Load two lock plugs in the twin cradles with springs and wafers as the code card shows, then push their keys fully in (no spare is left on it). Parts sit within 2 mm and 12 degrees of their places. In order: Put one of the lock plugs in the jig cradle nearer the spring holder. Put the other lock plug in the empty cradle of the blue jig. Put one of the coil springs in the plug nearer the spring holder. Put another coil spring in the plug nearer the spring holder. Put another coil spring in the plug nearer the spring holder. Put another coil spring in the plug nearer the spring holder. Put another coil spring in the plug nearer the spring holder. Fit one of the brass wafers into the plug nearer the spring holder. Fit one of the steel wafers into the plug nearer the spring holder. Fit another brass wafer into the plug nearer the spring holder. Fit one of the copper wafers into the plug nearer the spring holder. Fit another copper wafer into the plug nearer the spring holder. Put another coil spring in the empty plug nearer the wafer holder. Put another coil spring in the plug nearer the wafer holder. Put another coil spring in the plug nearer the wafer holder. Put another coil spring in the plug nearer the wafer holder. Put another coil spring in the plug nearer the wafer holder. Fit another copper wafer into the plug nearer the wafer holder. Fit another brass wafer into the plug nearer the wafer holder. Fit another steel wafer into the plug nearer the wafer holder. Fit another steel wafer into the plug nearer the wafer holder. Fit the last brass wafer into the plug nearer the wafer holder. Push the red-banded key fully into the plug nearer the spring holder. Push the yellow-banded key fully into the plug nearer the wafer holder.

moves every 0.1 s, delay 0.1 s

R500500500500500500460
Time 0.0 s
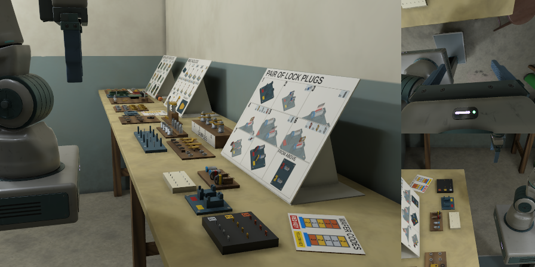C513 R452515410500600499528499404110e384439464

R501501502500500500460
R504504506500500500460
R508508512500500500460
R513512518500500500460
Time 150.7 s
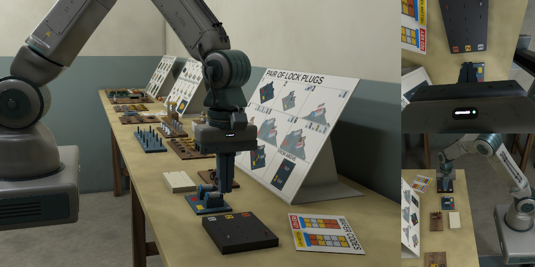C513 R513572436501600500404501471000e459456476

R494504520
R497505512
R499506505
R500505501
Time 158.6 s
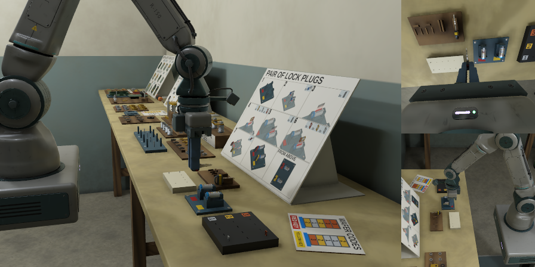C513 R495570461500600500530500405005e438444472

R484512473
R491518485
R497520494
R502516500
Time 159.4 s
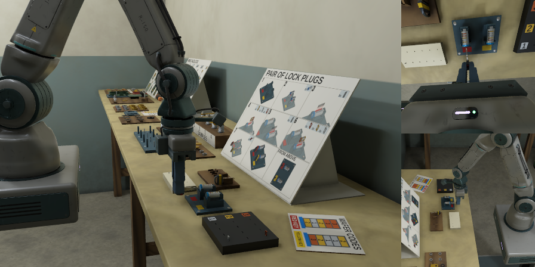C513 R490579452500600501530501405005e444447469

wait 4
R502500501
R504499501
R505500502
R505500502
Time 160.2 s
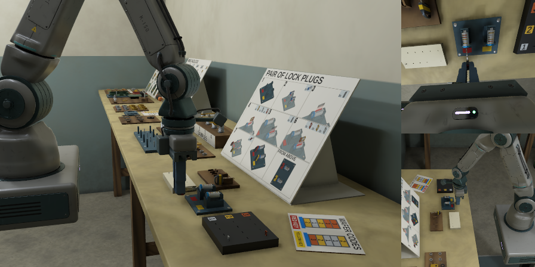C513 R491579452500600501530501405005e445447469

R506500502
R506499502
R506500502
R506500502
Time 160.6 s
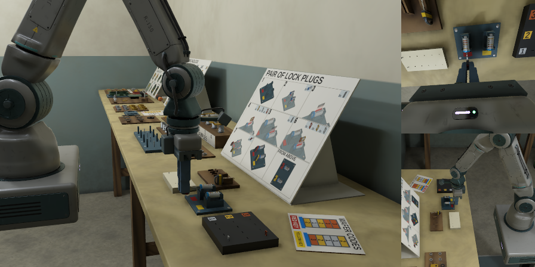C513 R493579453500600501530501405005e446448469

R506500502501500500500
R506500502
R505500502502500501500
R506500502504500501500
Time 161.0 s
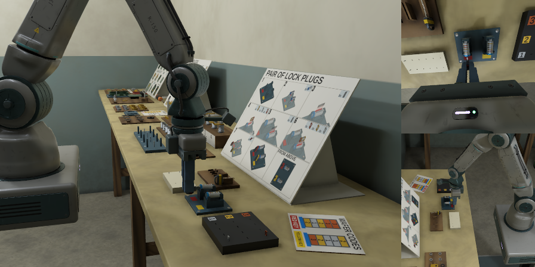C513 R495579454500600502529502404005e447448470

R506500502506500502500
R505500502506500501500
R506500502
R506500502499500499500
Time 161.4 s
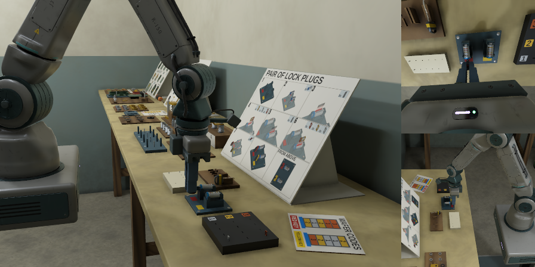C513 R497579454497600508529509405005e449450467

R506500502496500498500
R505500501495500497500
R505500501
R505500502501500499500
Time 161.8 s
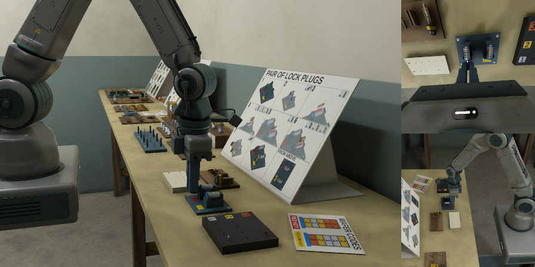C513 R497579454498600504529504405005e449449469

R505499502504500500500
R505500502505500501500
R504500501502499499500
R502500501496500497500
